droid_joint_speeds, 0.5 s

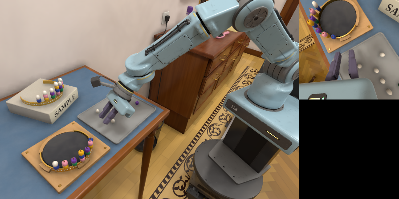R joints 5 53 -22 87 -77 -31 -91, 743 -180 854, 67 2 -75, 3 -100 0, 20. Torso joints 476. Camera 905 257 1289, -49 -62 -61, -83 55 10

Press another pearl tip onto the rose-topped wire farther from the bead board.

[0.09, -0.08, -0.02, 0.37, 0.42, -0.09, -0.50, 0.72, 0.000]
